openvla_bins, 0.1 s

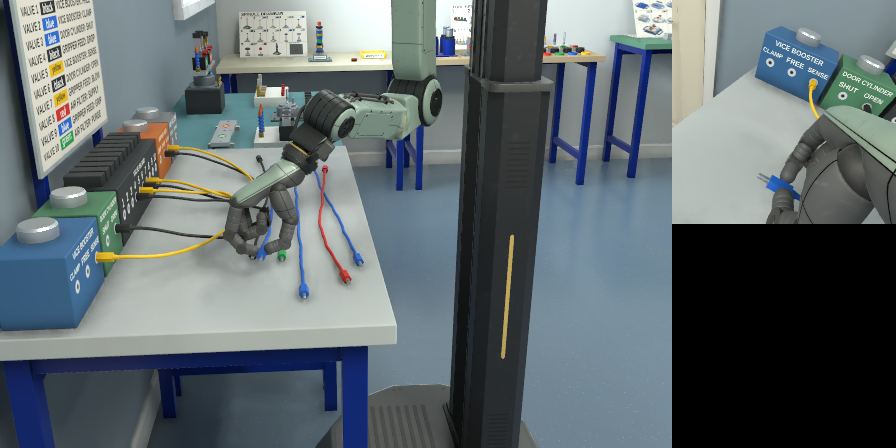R -126 54 1199, 3 100 9, -100 3 -5, 0, tips 22 41 129, 24 68 131, 8 53 77, -14 50 70. Base. Camera 1357, -1 -94 -35

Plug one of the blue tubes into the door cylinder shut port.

127 127 127 128 130 129 0 128 128 128 128 127 127 128 128 128 128 129 129 128 128 128
